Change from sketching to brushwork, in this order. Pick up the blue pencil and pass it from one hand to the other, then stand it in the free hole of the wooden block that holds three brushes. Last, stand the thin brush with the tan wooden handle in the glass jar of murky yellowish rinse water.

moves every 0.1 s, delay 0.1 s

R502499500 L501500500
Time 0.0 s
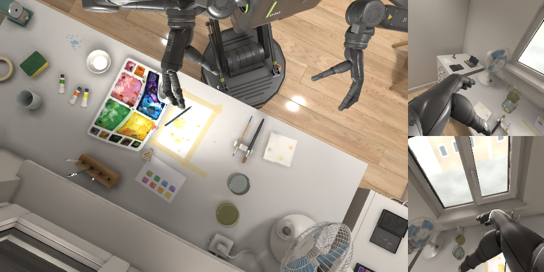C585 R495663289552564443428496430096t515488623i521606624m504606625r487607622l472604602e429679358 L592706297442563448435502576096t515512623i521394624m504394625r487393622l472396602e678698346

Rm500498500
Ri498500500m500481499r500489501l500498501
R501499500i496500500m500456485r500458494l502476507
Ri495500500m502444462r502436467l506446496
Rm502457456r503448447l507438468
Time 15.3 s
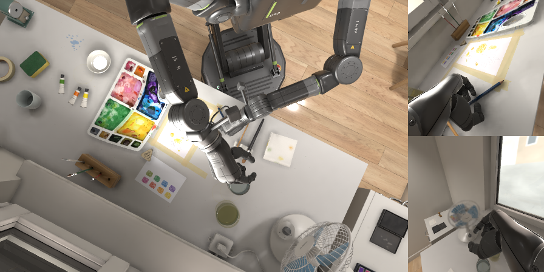C585 R529678242570571493506484401011t515528624i515565625m506544574r490540566l478539560e468630340 L523790284500600500589500547009t518470606i518437607m506457574r490460566l478461560e616733324

hold
hold
Lt500495500i500504501
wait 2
Li501505500
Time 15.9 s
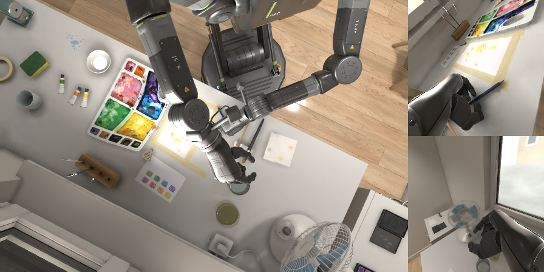C585 R529678242570571493506484401011t515528624i515565625m506544574r490540566l478539560e468630340 L522790284500600500589500546003t518466606i518439608m506457574r490460566l478461560e616733324

Lt500499500
Lt500499500i501505500
Lt500498500i500504501
Lt500497500i500504501
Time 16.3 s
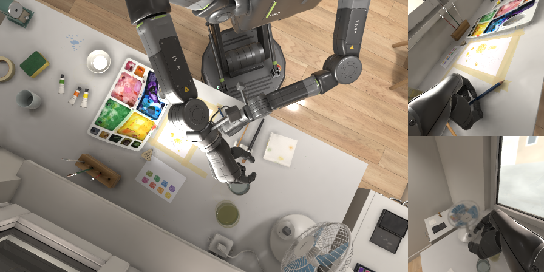C585 R529678242570571493506484401011t515528624i515565625m506544574r490540566l478539560e468630340 L522790284500600500589500546000t518464606i519444607m506457574r490460566l478461560e616733324

Lt500499500i500502500
Lt500500499i500501499r500500499
Lt500498498i500503498m500500497r500500497l501500497
hold
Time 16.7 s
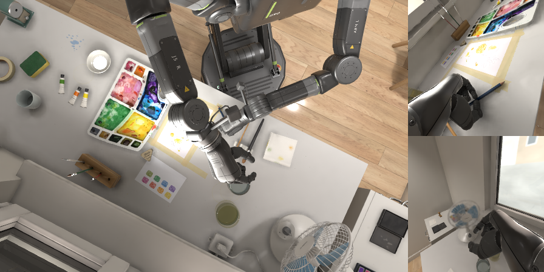C585 R529678242570571493506484401011t515528624i515565625m506544574r490540566l478539560e468630340 L522790284500600500589500546000t518464606i519445607m506457574r490460566l478461560e616733324

L502499501t500496498m500500497r500500497
L502495501m500500497r500500497l501500497
L501491500m500500497r500500497
L500489500i501504498m500500497r500500497
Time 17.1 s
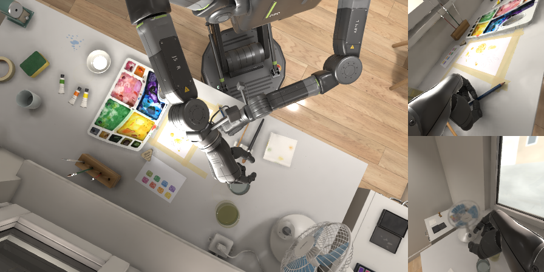C585 R529678242570571493506484401011t515528624i515565625m506544574r490540566l478539560e468630340 L523789284500600500588500547000t517463605i519446607m506457570r490460562l479461556e617733324

L500488501m500500497r500499497l500499498
L501486502
L501485501t501497499m500500497
L501485501m500499498r499499499l500499499
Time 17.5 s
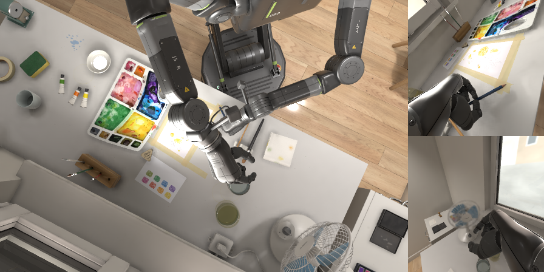C585 R529678242570571493506484401011t515528624i515565625m506544574r490540566l478539560e468630340 L523784284500600500588500547000t517463605i519446607m506457567r491459559l479460553e618730323

L500489501
L500494501
hold
L501499501
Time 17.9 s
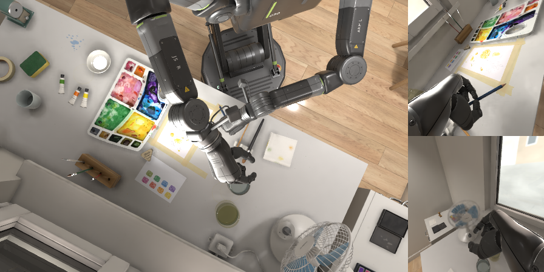C585 R529678242570571493506484401011t515528624i515565625m506544574r490540566l478539560e468630340 L523780284500600500588500547000t518463606i519446607m506456565r490459558l479459553e618729323

hold
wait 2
R503499500499500499500
R507500498497499498500
R513502496496498498500e495507490
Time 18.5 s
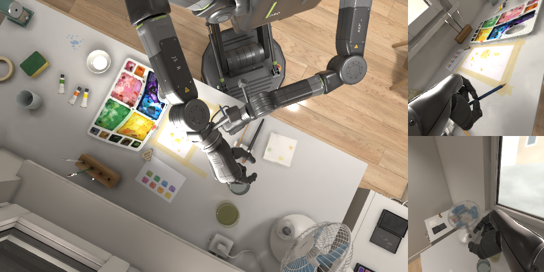C585 R530678241571570492506483402011t515528624i515565625m506544574r490540566l478539560e467630340 L523780284500600500589500547000t518463606i519446607m506456565r490459558l478459553e618729323

R518503494495497497500e495509485
R521504492494497495500e490515481
R521506491493499494500e485522478
R519509490493501495500e483526477
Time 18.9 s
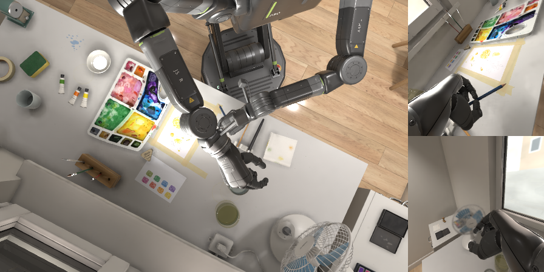C585 R539680237575565489509473404011t515528624i515565625m506544574r490540566l478539560e463637331 L523780284500600500588500547000t518463606i519446607m506456565r490459558l478459553e618729323

R516511490494502495500e482530477
R511513491496503496500
R506517493498505499500e480536481
R501519495501505501500e480537484
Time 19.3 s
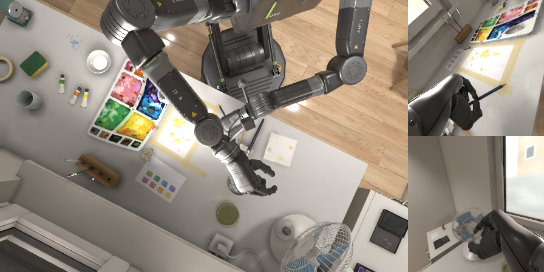C585 R544687232578560481503467406011t515528624i515565625m506544574r490540566l478539560e456650322 L523780284500600500588500547000t518463606i519446607m506456565r490459558l478459553e618729323

R497522499503504502500e481537488
R493524503505502504500e482536492
R492523506506501505500e484534495
R492521509506499505500e486530498
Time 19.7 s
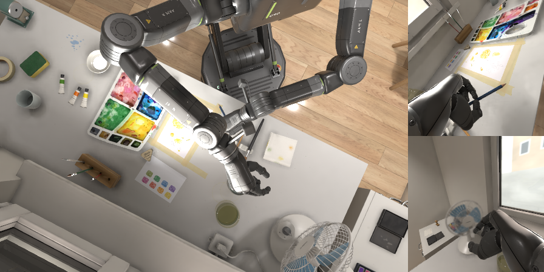C585 R541697232574565483500475403011t515528624i515565625m506544574r490540566l478539560e448666318 L523780284500600500588500547000t518463606i519446607m506456565r490459558l478459553e618729323

R492518511506498504500e488525501 Lt500498500r500499499
R493514511505497503500e489521503
R495511510504497503500e491518503
R496507508503498502500
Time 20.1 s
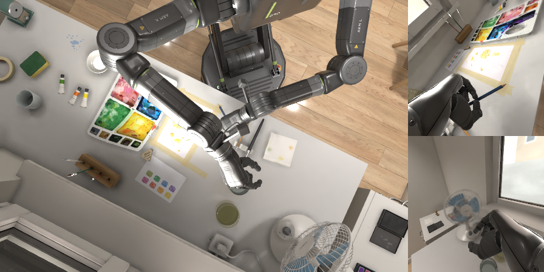C585 R537705236571570491505482402011t515528624i515565625m506544574r490540566l478539560e444675318 L523780284500600500588500547000t518463606i519446607m506456565r490458557l479459553e618729323

hold
R501499503500499501500
hold
hold
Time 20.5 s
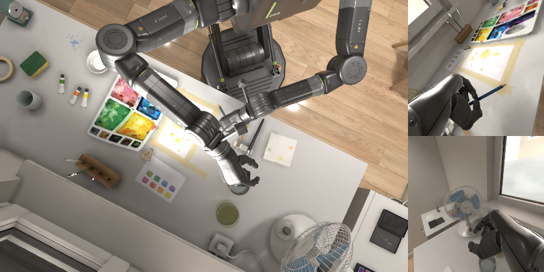C585 R536706238570571493506484402011t515528624i515565625m506544574r490540566l478539560e443676319 L523780284500600500588500547000t518463606i519446607m506456565r490458557l479459553e618729323

hold
L504491495498496501500
L509483489495492503500
L513478484493489504500
L515475482492487505500
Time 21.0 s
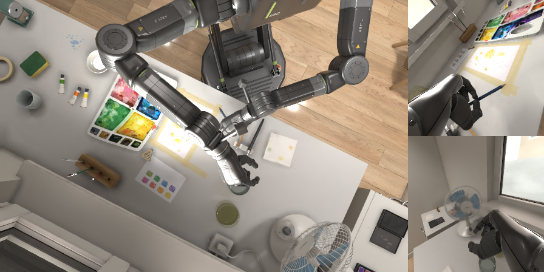C585 R536706238570571493506484402011t515528624i515565625m506544574r490540566l478539560e443676318 L525776280497600495584505553000t518463606i519446607m506456565r490458557l479459553e622728322

L516473481491485506500
L516472480490485506500e513495500
L516472479490485505500e512486497
L516471479491485505500e510484496
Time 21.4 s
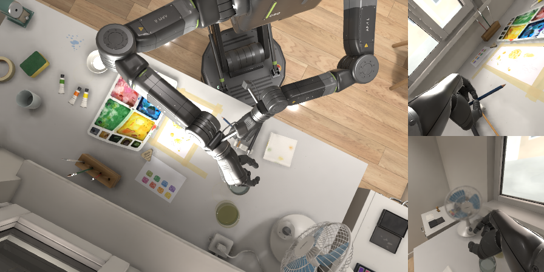C585 R536706238570571493506484402011t515528624i515565625m506544574r490540566l478539560e443676319 L532764271491598481570520569000t518463606i519446607m506456565r490458557l479459553e629725322

L516472480491485506500e509484496
L516472480491485506500e507487497
L516471480491486506500e503493499
L516472479490485505500e501492498
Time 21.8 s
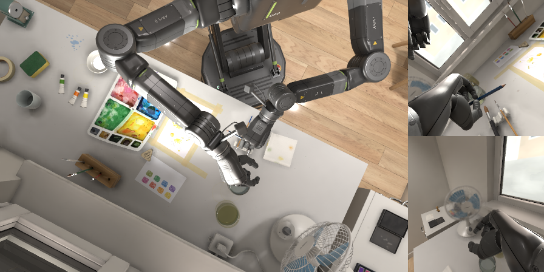C585 R536706238570571493506484402011t515528624i515565625m506544574r490540566l478539560e443676319 L538752260489593466550535579000t518463606i519446607m506456565r490458557l479459553e632720321

L515472479490485505500e499487496
L514472480491485506500e497490497
L515472480491485506500e496491497
L516472479490485505500e495485495
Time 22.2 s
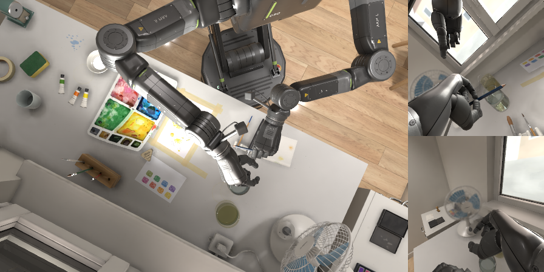C585 R536706238570571493506484402011t515528624i515565625m506544574r490540566l478539560e443676319 L545740250491587451528550582000t518463606i519446607m506456565r490458557l479459553e632715320

L516473479490485505500e493486495
L515473480491486505500
L513475482492487505500
L511478485493488504500e489490497
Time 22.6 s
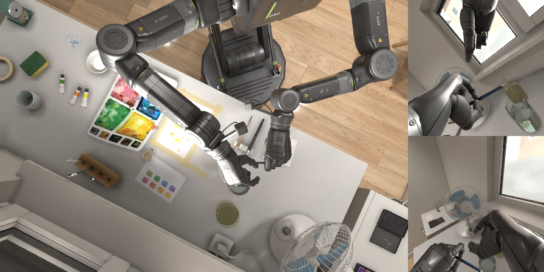C585 R536706238570571493506484402011t515528624i515565625m506544574r490540566l478539560e443676319 L551728240496578438506562578000t518463606i519446607m506456565r490458557l479459553e629711318

L509483489494491503500e492484497
L506487492495494502500e493488497
L505493496497496501500t500497499i500505497e495496498
Le497499499
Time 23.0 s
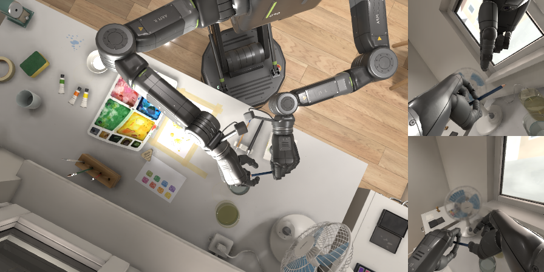C585 R536706238570571493506484402011t515528624i515565625m506544574r490540566l478539560e443676319 L555722235501573432494568573000t518463606i519446607m506456565r490458557l479459553e627706317

hold
hold
hold
hold
R502508498500497497500 L500499501
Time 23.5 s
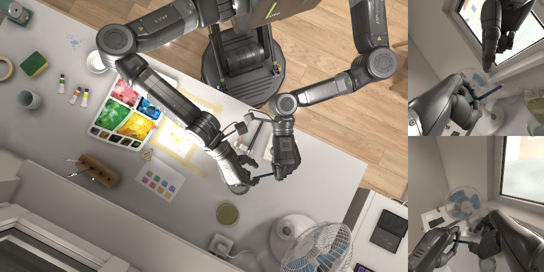C585 R536706238570571493506484402011t515528624i515565625m506544574r490540566l478539560e443676319 L555722235501573432494568573000t518463606i519446607m507456565r490458557l479459553e627706317

R504517495500493495500
R504522492501491494500
R504523491501491493500
R504521493500493494500
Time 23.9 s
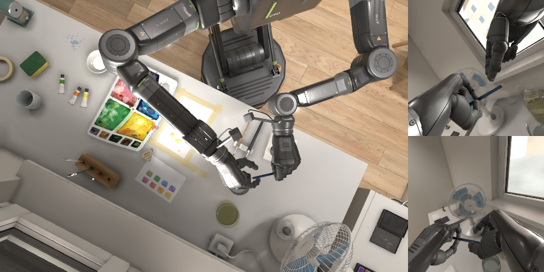C585 R538713235575566501516484403011t515528624i515565625m506544574r490540566l478539560e445682314 L555722235501573432494568573000t518463606i519446607m507456565r490458557l479459553e626706317

R505517496499496496500
R505511499499498498500e503506495
R505508501500499499500e503501496
R504503502e502499498
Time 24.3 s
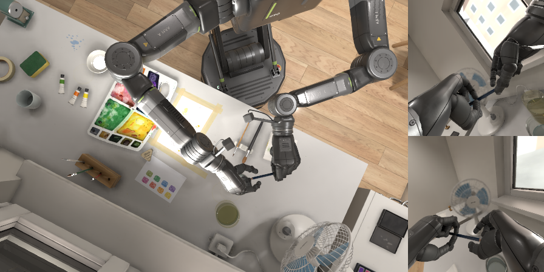C585 R540720233579562506520483404011t515528624i515565625m506544574r490540566l478539560e446685312 L555722235501573432494568573000t518463606i519446607m507456565r490458557l479459553e627706317

R502502502
hold
hold
hold
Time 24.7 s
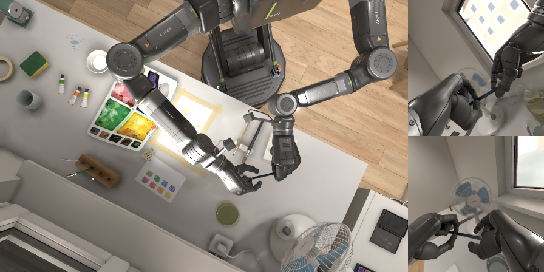C585 R540722233579561506520483404011t515528624i515565625m506544574r490540566l478539560e446685311 L555722235501573432494568573000t518463606i519446607m507456565r490458557l479459553e627706317

hold
R501498502
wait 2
R500498502t500502500i500498500
Rt500504500i500496500
R501498502t500504500i500496500
Rt500504500i500495500
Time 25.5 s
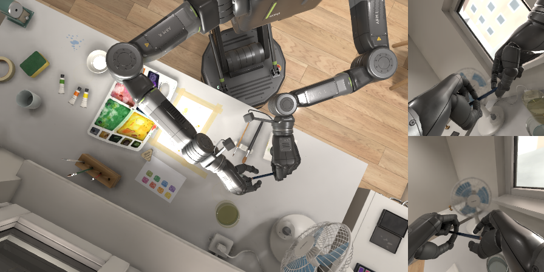C585 R540721233579561506520483404007t515531624i515562625m506544574r490540566l478539560e446685312 L555722235501573432494568573000t518463606i519446607m507456565r490458557l479459553e627706317

Rt500503500i501495500
Rt500503500i501495500
Rt500503500i501495500
Rt500503500i500495500
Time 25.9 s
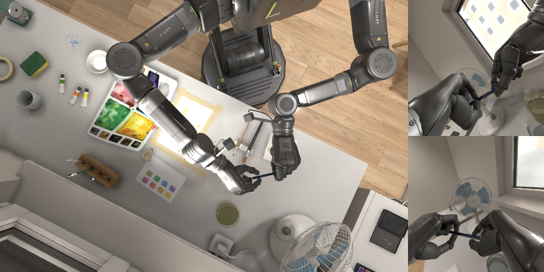C585 R540721233579561506520483404000t515535624i516557626m506544574r490540566l478539560e446685311 L555722235501573432494568573000t518463606i519446607m506456565r490458557l479459553e627706317

Rt500504500i500495500
Rt499500500i500498499
Rt500506498i501493497m500500499r500500499l500500499
Rt501513495i502487494m500500497r500500497l501500497
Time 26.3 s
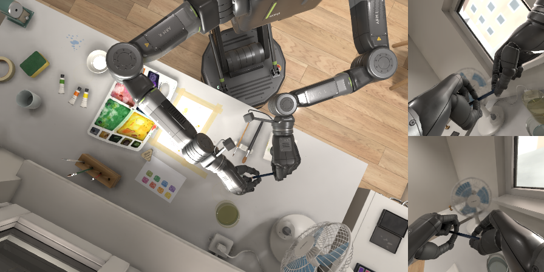C585 R540721233579561506520483404000t515535624i516554626m506544574r490540566l478539559e446685311 L555722235501573432494568573000t518463606i519446608m507456565r490458557l479459553e627706317

Rt502517493i503484493
Rt502516494m500500497r500500497l501501497
Rm500500497r500500497l501501497
Rm500500497
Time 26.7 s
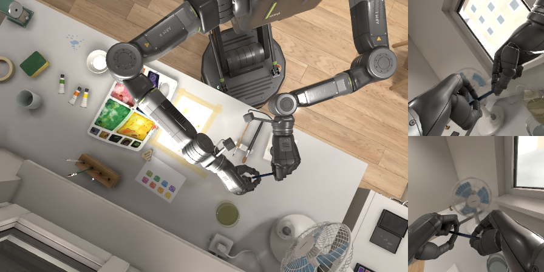C585 R540721233579561506520483404000t515537624i516553625m506544570r490540562l479540556e446685311 L555722235501573432494568573000t518463606i519446608m507456565r490458557l479459553e627706317

Rm500500497r500500497l500500498
Rm500500497r500500497l500500498 Lt500498500i501503498
Lt500499500i500501499
Rm500500497r500501497l500501498 Lt500501500i500499500
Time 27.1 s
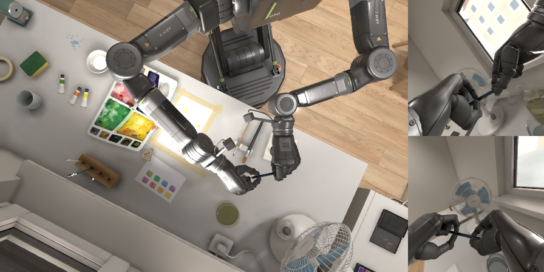C585 R540721233579561506520483404000t515537624i516553625m506544567r490540559l479540553e446685311 L555722235501573432494568573000t518463606i519446608m506456565r490458557l479459553e627706317

Lt500502500
Lt500503500i500498500
Rm500501498r499501499l500501499 Lt500503500i500497500
Lt500506500i499492500m500500501r500500501l500500501
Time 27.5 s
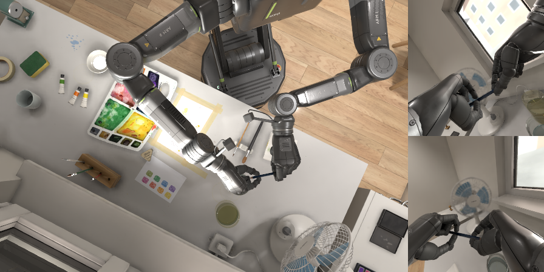C585 R540721233579561506520483404000t515537624i516553625m506544564r490541557l478541552e446685311 L555722235501573432494568573001t518466606i519444608m506456565r490458557l479459553e627706317

Lt499510500i498488500m500501505r500500502l500500503
Rm500500499r500502499 Lt499508500m500500506r500503504l500501503
Lt499504500m500500506r500501506l500500503
L501498502t500499500m500500505l500500502
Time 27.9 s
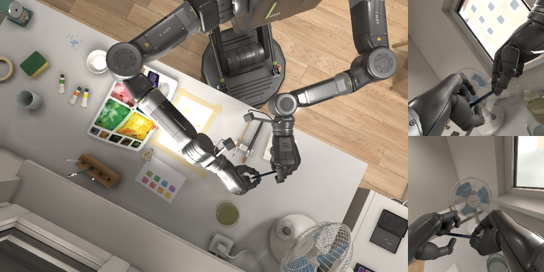C585 R540721233579561506520483404000t515537624i517553625m506545563r490542556l478542551e446685311 L555722235501573432494568573015t517475606i517433608m506456570r490460561l478460555e627706317

L500493507t500499500l500500502
L498486513r500500502
L498479519l500500501
R500498502500500501500 L501475523500501501500l501500501e507482500
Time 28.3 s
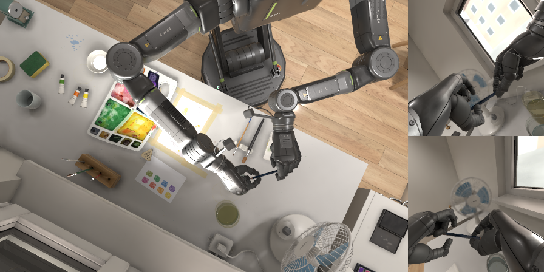C585 R540721233579561506520483404000t515537624i517553625m506545563r490543556l478542551e446685312 L554717239501573432494568573015t517474606i517432608m506456574r490460565l478460558e628704317

R494498502499500504500 L513476527500503501500r500500501e524480504
R487498502498501507500 L528480527499505500500e539488509
R481499503498501510500 L542488523498507501500l500501501e553498516
R476499504498501513500 L549495518498509501500e560503524
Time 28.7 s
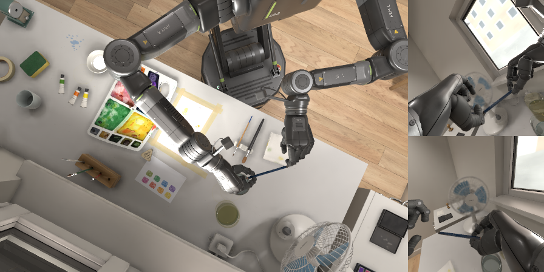C585 R534722233573569504521483404000t515537624i517553625m506545563r490543556l478542551e445682314 L564709250495572430498570572015t517474606i517432608m506456574r490460566l479460558e644699321

R471499503497502516500 L553499515498510501500m500500501e561505531
R468499503496502518500 L552500515498510501500e558505537
R465501504497502519500 L552500516498509501500e556505543
R465500504497502519500 L552498515498509501500e550503547
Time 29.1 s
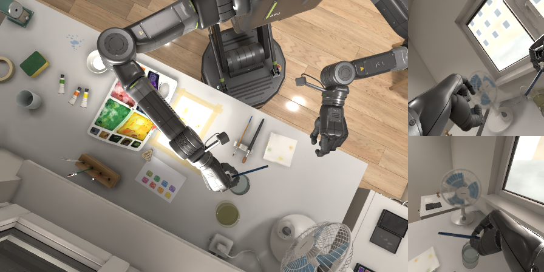C585 R522722234556583499522484404000t515537624i517553625m506545563r490543556l478542551e442681319 L584709255486569430506572569015t517474606i517432608m506456574r490460566l478461559e664701332

R466500503497501519500 L552499515498509501500e545502551
R467500503496501519500 L552499515498510502500e540500554
R467501503496502519500 L552500515498510502500e534498555
R467501503497502518500 L552500515498509501500
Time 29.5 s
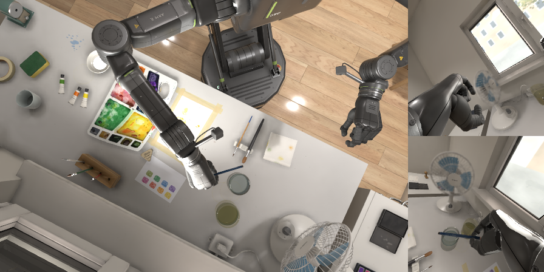C585 R506724235531595493524485404000t515537624i517553625m506545563r490543556l478542551e438682324 L606708261475567430514574566015t517474606i517432608m506456575r490460566l478461559e684701355

R466501503497501519500 L552499515498509501500
R466501504497501519500 L550499514498509501500
R466501504497502519500 L545499513498509501500
R467502503496502519500 L538498511499508501500
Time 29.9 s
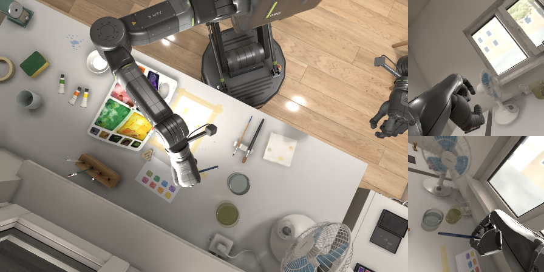C585 R487725236500599487525488404000t515537624i517553625m506545563r490543556l478542551e435687329 L630708268464564432523577560015t517474606i517432608m506456575r490460566l478461559e695698381

R467502502496502519500 L530499509499506501500
R466503502497501519500 L523499507499504501500
R466503503497501519500 L512500504
R466503503497502518500 L504499502
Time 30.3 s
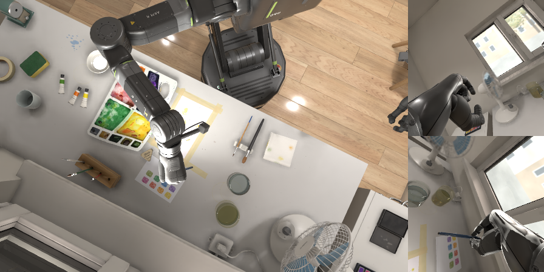C585 R471726236472594482526490404000t515537624i517553625m506545563r490543556l478542551e433694332 L640708271459563434525578558015t517474606i517432608m506456575r490460566l478461559e696693387

R466503502497502518500
R466503502496502519500
R466503503496502519500
R466504502497502518500e498517509
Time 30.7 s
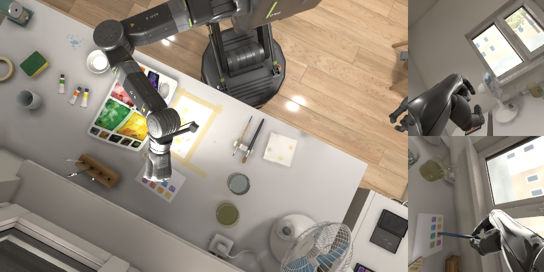C585 R457727237450584479526491404000t515537624i517553625m506545563r490543556l478542551e432702334 L640708271459563434526578558015t517474606i517432608m506456575r490460566l478461559e696693387

R462506500497502518500t504516495
R457509498497502517500
R454512495497501513500
R454516492498501508500
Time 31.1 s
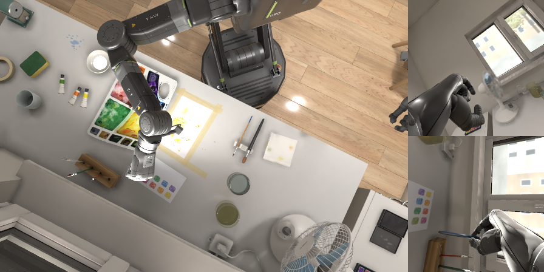C585 R439730236430568478525494403000t516537624i517553625m506545563r490543556l478542551e432711339 L640708271459563434526577558015t517474606i517432608m506456575r490460566l478461559e696693387

R457517490499500504500
R463515489500500502500
R471512491e499496501
R478507493
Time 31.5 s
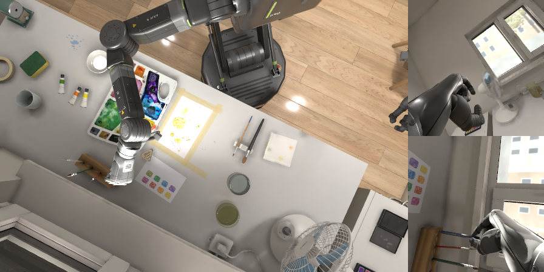C585 R420738232426564478525495403000t516537624i517553625m506545563r490543556l478542551e432716341 L639708271459563434526577558015t517474606i517432608m506456575r490460566l478461559e696693387

R484505495
R488503497
R494500499
hold
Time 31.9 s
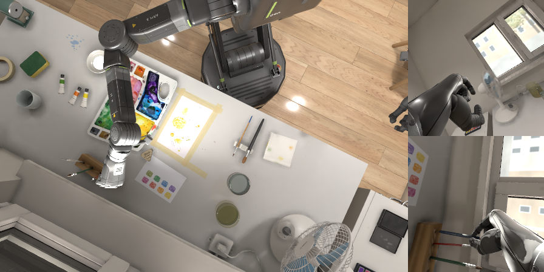C585 R413740230427564477525495403000t516537624i517553625m506545563r490543556l478542551e432714341 L640708271459563434526577558015t517474606i517432608m506456575r490460566l478461559e696693387

R501498500
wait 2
Rt502516494
R501499500 L501500500
R501499499
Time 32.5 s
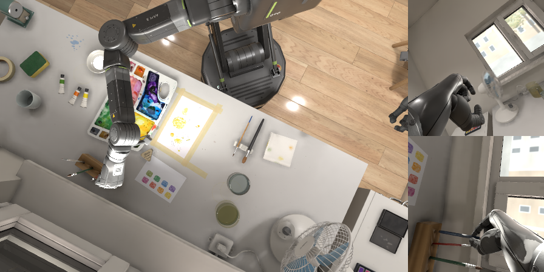C585 R413740230427564477525494403000t516537624i517553625m506545563r490543556l478542551e432714341 L640708271459563434526577558015t517474606i517432608m506456575r490460566l478461559e696693387

L501500500
hold
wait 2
R500502501
R498506500
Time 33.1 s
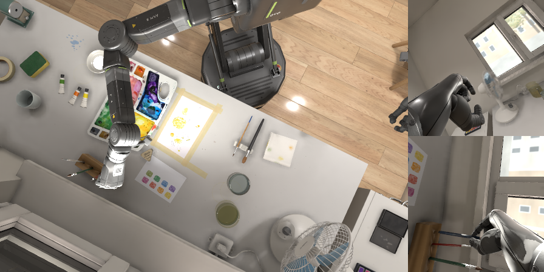C585 R413740229427564477525494403000t515537624i517554625m506545563r490543556l478542551e432713340 L640708271459563434526577558015t517474606i517432608m506456575r490460566l478461559e696693387

R497509499
R497508499
R498506499
R498503499
